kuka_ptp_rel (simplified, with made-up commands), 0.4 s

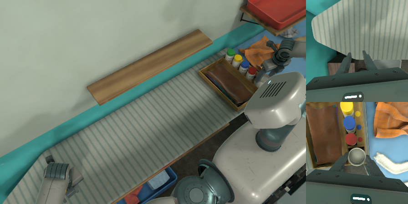R joints 66 97 -96 116 71 -54 41, 383 -603 78, 17 -5 -99, -28 -96 0, 71. L joints 97 86 -115 124 -105 70 -134, 428 491 132, 11 1 -99, 11 -99 0, 45. Torso joints 757. Base. Camera -56 485 1312, 44 -36 -82, -61 -79 2

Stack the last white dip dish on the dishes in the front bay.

R: PTP_REL {A1 0.11, A2 0.14, A3 0.35, A4 0.05, A5 0.32, A6 -0.48, A7 -0.27}
R: GRIP(84.2)
